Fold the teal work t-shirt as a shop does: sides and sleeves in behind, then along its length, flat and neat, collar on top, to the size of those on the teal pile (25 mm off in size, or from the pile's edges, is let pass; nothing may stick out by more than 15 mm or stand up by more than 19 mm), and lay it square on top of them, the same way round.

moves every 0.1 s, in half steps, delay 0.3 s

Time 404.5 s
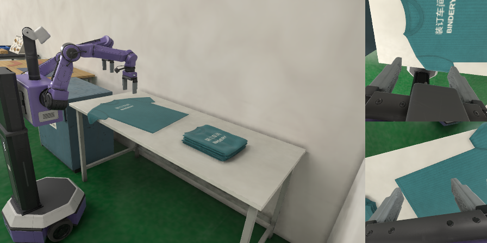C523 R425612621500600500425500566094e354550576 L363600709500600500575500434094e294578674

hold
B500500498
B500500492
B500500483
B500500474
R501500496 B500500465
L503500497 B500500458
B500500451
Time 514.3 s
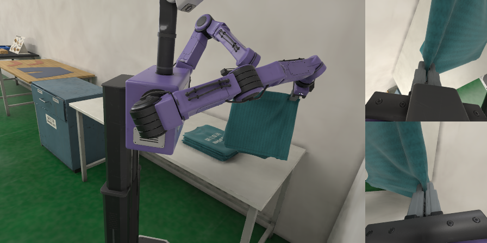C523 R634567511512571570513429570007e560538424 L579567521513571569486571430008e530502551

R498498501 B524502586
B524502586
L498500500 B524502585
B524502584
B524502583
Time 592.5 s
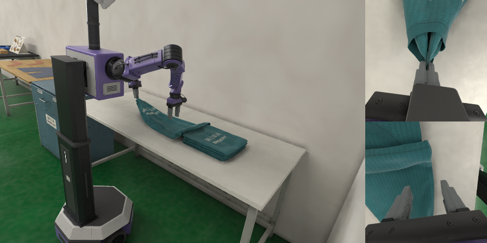C523 R501639592500600500438500422057e495537523 L419647701515598487437499423005e328596694

L441514545507502506500e463474501
L443518545505502505500
L444520544505502505500
L446522542505500505500
L447522540505500505500
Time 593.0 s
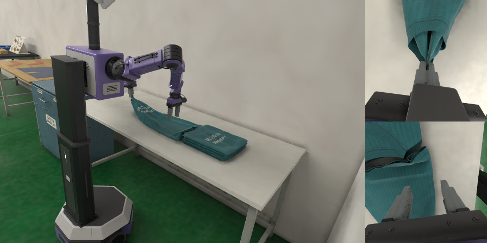C523 R501639592500600500438500422057e496537523 L407650711511599490436500423005e320592694

L449524539505500505500
L451524537505502505500
L454526536505502505500e481500493
L454524536505502505500e483500494
L456524534505502505500e485504492
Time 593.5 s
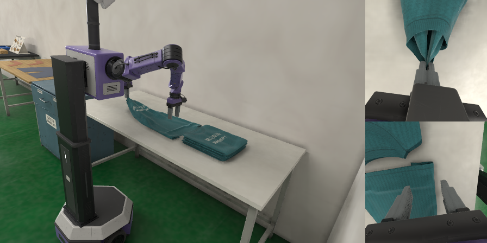C523 R501639592500600500438500422057e496537523 L396655719507600493435500424005e314590693

L459524531505502505500
L462524529505500505500
L464524528505500505500
L466522527505502503500
L469520525505502503500
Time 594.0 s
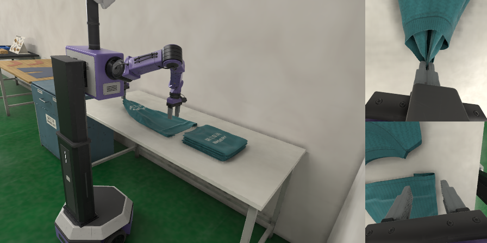C523 R501639592500600500438500422057e495537523 L387660726503600496434500424005e311590692

L470518521
L472518520503500503500
L475516518503500503500
L482512514
hold
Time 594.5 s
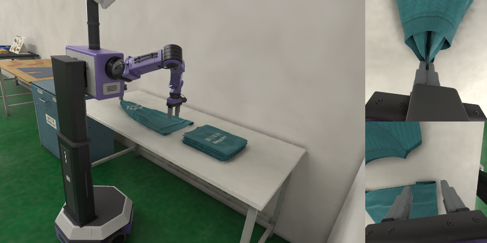C523 R501639592500600500438500422057e496537523 L381664731501600499434500425005e309589691

hold
hold
hold
R493506504500502500500 L500500500500502500500
R485512511500506500500 L500502500
R478520515500508500500e513506524 L500504500500504500500
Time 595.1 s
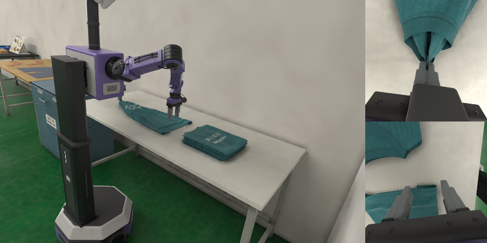C523 R501639592500600500438500422057e496537523 L379666733500600500434500425005e309589691

R472526520500510500503 L500506500500506500500
R470530521500510500500 L498506500500506500500
R467534523500510500500 L498508500500508500500
R467540525502512500500 L498508501500508500500
R465544524502512500500 L500508502500508500500
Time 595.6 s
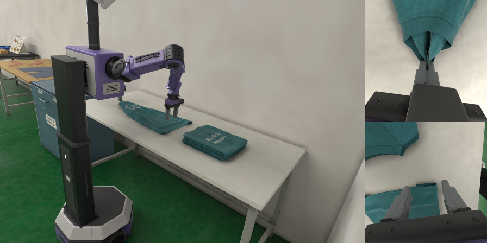C523 R497644595501600499434500425060e498537529 L379667733500600500432500427005e309589691

R465546524501512502500 L500508502500508500500
R467548525501512502500e515518562 L500508500500508500500
R469550523502510500500e514522559 L500508500500508500500
R470552519500510500500e512524559 L500508500500510500500
R473550518500508500500 L500508502500508500500
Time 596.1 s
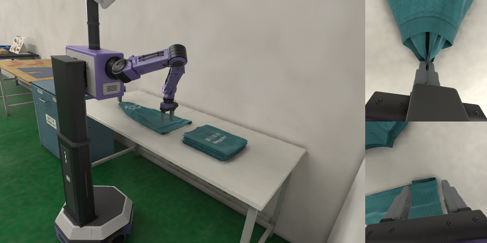C523 R490653600500600499428500431060e501538542 L378668733500600500428500431005e310590691

R476550514502508500500 L498508501500508500500
R480546514502508500500 L498506501500508500500
R483544510 L498506500
R487538509500504500500 L500504500500506500500
R490532506500504500500 L500504500
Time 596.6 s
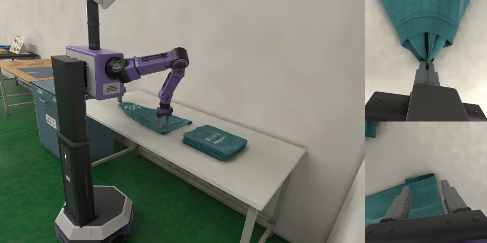C523 R485663604500600499423500436060e503544554 L378670733500600500424500435005e310591691

R493520504 L500502500500504500500
hold
hold
hold
L500500500
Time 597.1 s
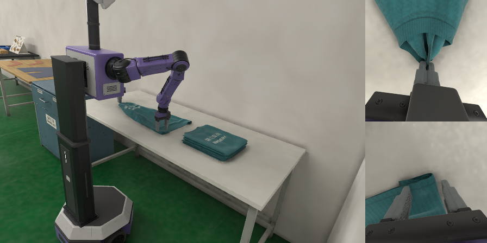C523 R483669605500600499422500438060e504547560 L378671734500600500422500438005e310591691

R500502500
R500508500
R500512500
R500514500
R502514500
R502514500
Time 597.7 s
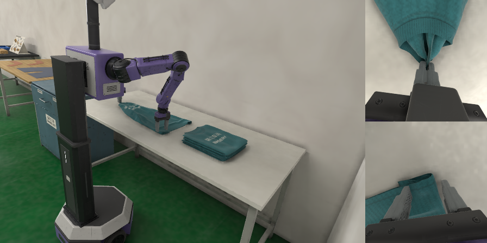C523 R483670605500600500422500438060e504548560 L378671733500600500422500438005e310591691

R500514500
R500512500
R500512500
R500510500e502514499
R500510500e502514499
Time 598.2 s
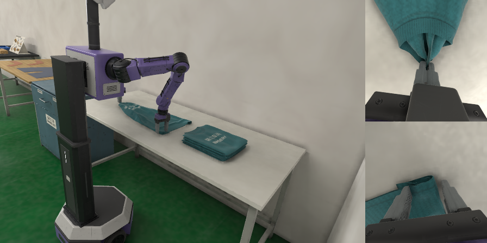C523 R483673605500600500422500438060e504550562 L378671733500600500422500438005e310591691

R500508500e503510497
R500508500e501506502
R500510500 Le501508496
R500500500 Le500500500
hold
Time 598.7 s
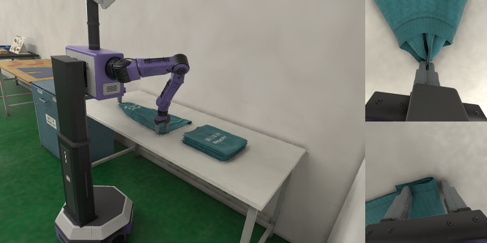C523 R483675605501600500422500438059e505552562 L378671733500600500422500438005e310591691

hold
hold
hold
hold
hold
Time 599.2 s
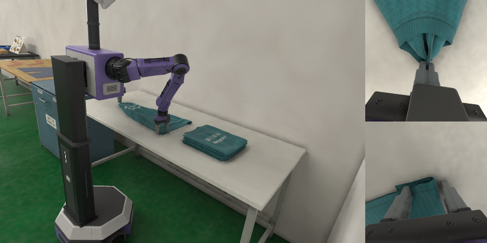C523 R483675605501600500422500438059e505551562 L378671733500600500422500438005e310591691

hold
R500502500
R500504500
R500504500500500500493
hold
R498504500500500502490
R499504498500500502490
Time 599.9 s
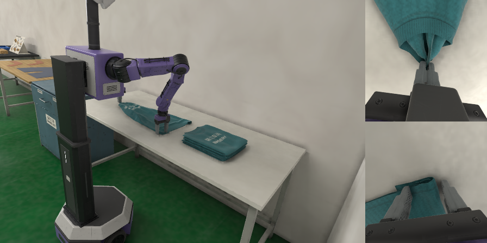C523 R483675605501600500422501438053e505551562 L378671733500600500422500438005e310591691

R499504498500500502492
hold
R499504498500500502492
hold
R499504498500500500493
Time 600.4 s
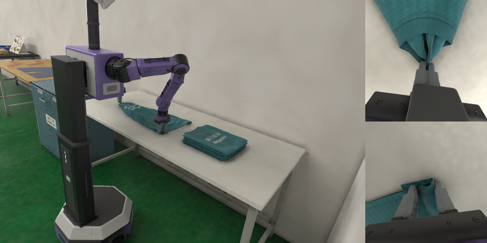C523 R483675606500600500422501438035e505552562 L378671733500600500422500438005e310591691

hold
R499504498498500500491
R499504498498500501500
R500504498498500501495
hold
